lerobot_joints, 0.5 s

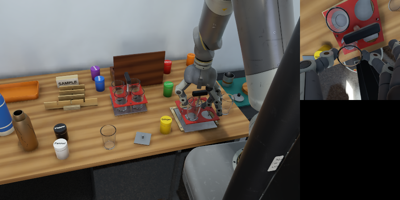R joints -62 21 -62 134 17 43 81, 442 31 133, 5 -2 -100, -38 -92 0, 49, tips 0 -38 176, 30 94 176, 0 35 178, -30 95 177. Torso joints 748. Base. Camera -257 376 761, 75 -18 -64, -20 -98 4
{"j1.pos": -62.0, "j2.pos": 20.5, "j3.pos": -61.6, "j4.pos": 133.8, "j5.pos": 17.2, "j6.pos": 42.7, "j7.pos": 80.9, "grip.pos": 32, "thumb_x.pos": 0.0, "thumb_y.pos": -37.9, "thumb_z.pos": 175.6, "index_x.pos": 30.3, "index_y.pos": 93.9, "index_z.pos": 175.9, "middle_x.pos": 0.0, "middle_y.pos": 34.6, "middle_z.pos": 178.0, "ring_x.pos": -30.3, "ring_y.pos": 94.6, "ring_z.pos": 176.6, "t1.pos": 748.2, "forward.pos": 0.0, "left.pos": 0.0, "turn_left.pos": 0.0}

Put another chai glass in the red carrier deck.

{"j1.pos": -53.1, "j2.pos": 26.4, "j3.pos": -53.8, "j4.pos": 131.7, "j5.pos": 23.5, "j6.pos": 43.5, "j7.pos": 74.6, "grip.pos": 22, "thumb_x.pos": 0.0, "thumb_y.pos": -30.5, "thumb_z.pos": 174.7, "index_x.pos": 30.3, "index_y.pos": 94.0, "index_z.pos": 175.8, "middle_x.pos": 0.0, "middle_y.pos": 23.8, "middle_z.pos": 175.5, "ring_x.pos": -30.3, "ring_y.pos": 94.2, "ring_z.pos": 176.8, "t1.pos": 748.3, "forward.pos": -0.1, "left.pos": 0.0, "turn_left.pos": 0.0}
